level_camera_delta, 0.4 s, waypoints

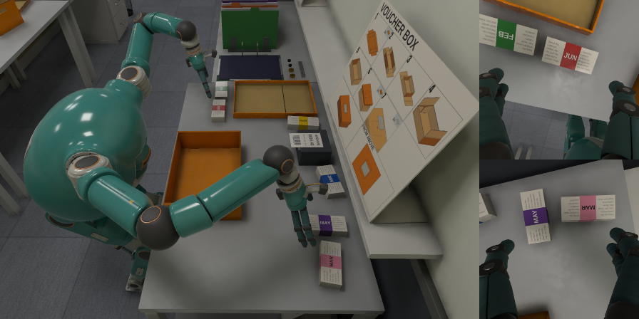R 181 744 497, 42 91 -6, -17 1 -99, 126, tips 0 -72 145, 12 75 144, -12 75 144. L -145 739 1147, 23 97 0, 21 -5 -98, 126, tips 0 79 143, 12 -81 143, -12 -79 144. Base. Camera 871, -1 72 70, 100 1 0

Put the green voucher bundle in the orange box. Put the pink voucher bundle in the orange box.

R504506492t500487495i500508497m500509497 L502507515501502499500t500502500i500502501m500500500 B500500500
